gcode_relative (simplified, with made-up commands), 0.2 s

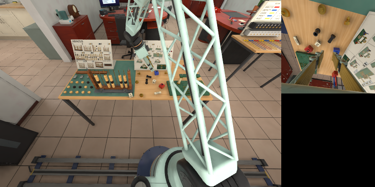R 808 112 895, 4 -50 -87, 100 8 -1, 41. Base. Camera 55 211 1447, 62 1 -79, 1 -100 0

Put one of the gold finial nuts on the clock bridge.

G91 G1 X12.5 Y43.9 Z-16.6 A-3.5 B0.0 C0.1 S41.3
